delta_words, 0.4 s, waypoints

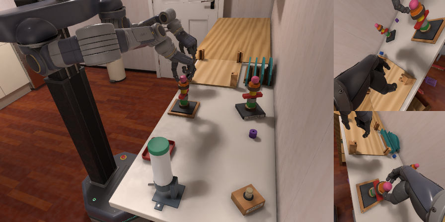R 35 438 848, 0 100 -1, 92 0 38, 35, tips 14 22 124, 24 71 125, 6 72 125, -10 41 62, -22 40 56. L 83 455 1103, 15 98 15, -69 0 72, 30, tips 15 -16 125, 15 -78 126, 6 -43 74, -10 -40 66, -22 -39 59. Base. Camera 609, -5 59 81, 100 8 0

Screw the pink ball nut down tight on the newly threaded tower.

R right 1 ccw 35t499500499i500500500m500500500r500500503l500500503 L right 0 open 1t500501500i500500500m500500500r500500500l501500500 B500500500
